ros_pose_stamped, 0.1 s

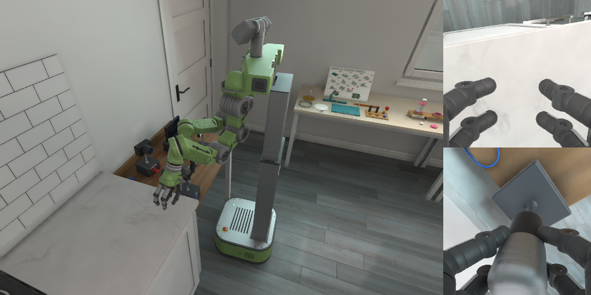R 303 357 195, -3 28 -96, -65 -74 -19, 24, tips 20 -13 145, 18 27 146, -18 21 146, -18 -11 145. L 247 659 309, 14 40 -91, 19 89 42, 40, tips 18 28 146, 18 -28 146, -18 -28 147, -18 28 147. Base. Camera -183 1258 1111, 24 -77 -60, -95 -30 0
right_pose: {position: {x: 0.3033, y: 0.3573, z: 0.1948}, orientation: {x: -0.930, y: 0.338, z: 0.062, w: 0.126}}
right_gripper: {position: 0.0241}
right_thumb: {thumb_x: 0.0197, thumb_y: -0.0130, thumb_z: 0.1448}
right_index: {index_x: 0.0184, index_y: 0.0271, index_z: 0.1456}
right_middle: {middle_x: -0.0184, middle_y: 0.0207, middle_z: 0.1456}
right_ring: {ring_x: -0.0184, ring_y: -0.0115, ring_z: 0.1447}
left_pose: {position: {x: 0.2466, y: 0.6591, z: 0.3086}, orientation: {x: 0.108, y: 0.971, z: 0.209, w: 0.050}}
left_gripper: {position: 0.0402}
left_thumb: {thumb_x: 0.0185, thumb_y: 0.0280, thumb_z: 0.1463}
left_index: {index_x: 0.0184, index_y: -0.0282, index_z: 0.1464}
left_middle: {middle_x: -0.0184, middle_y: -0.0279, middle_z: 0.1467}
left_ring: {ring_x: -0.0184, ring_y: 0.0280, ring_z: 0.1468}
base: {forward: 0.0000, left: 0.0000, turn_left: 0.000}

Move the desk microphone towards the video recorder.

right_pose: {position: {x: 0.3140, y: 0.3392, z: 0.2098}, orientation: {x: -0.930, y: 0.338, z: 0.062, w: 0.133}}
right_gripper: {position: 0.0088}
right_thumb: {thumb_x: 0.0183, thumb_y: 0.0195, thumb_z: 0.1244}
right_index: {index_x: 0.0184, index_y: -0.0230, index_z: 0.1154}
right_middle: {middle_x: -0.0184, middle_y: -0.0254, middle_z: 0.1146}
right_ring: {ring_x: -0.0184, ring_y: 0.0315, ring_z: 0.1117}
left_pose: {position: {x: 0.2462, y: 0.6584, z: 0.3092}, orientation: {x: 0.108, y: 0.970, z: 0.210, w: 0.050}}
left_gripper: {position: 0.0405}
left_thumb: {thumb_x: 0.0189, thumb_y: 0.0285, thumb_z: 0.1466}
left_middle: {middle_x: -0.0184, middle_y: -0.0286, middle_z: 0.1467}
left_ring: {ring_x: -0.0184, ring_y: 0.0284, ring_z: 0.1470}
base: {forward: -0.0001, left: -0.0001, turn_left: 0.000}
